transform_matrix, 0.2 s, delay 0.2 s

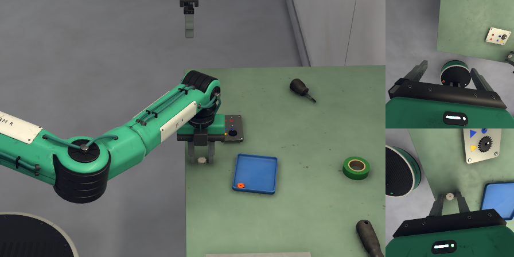R 671 -95 863, 1 0 -100, 100 -5 1, 34. L 648 229 1052, 0 0 -100, 0 -100 0, 110. Camera 644 -1241 1935, 0 76 -65, 100 -2 -1
right matrix: 0.045 0.999 0.015 0.671 0.999 -0.045 -0.004 -0.095 -0.003 0.015 -1.000 0.863; gripper: 0.034
left matrix: 1.000 0.001 -0.002 0.648 0.001 -1.000 0.000 0.229 -0.002 0.000 -1.000 1.052; gripper: 0.110

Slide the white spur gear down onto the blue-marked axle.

right matrix: 0.045 0.999 0.015 0.672 0.999 -0.045 -0.004 -0.095 -0.003 0.015 -1.000 0.863; gripper: 0.000
left matrix: 1.000 0.001 -0.001 0.648 0.001 -1.000 0.000 0.229 -0.001 0.000 -1.000 1.052
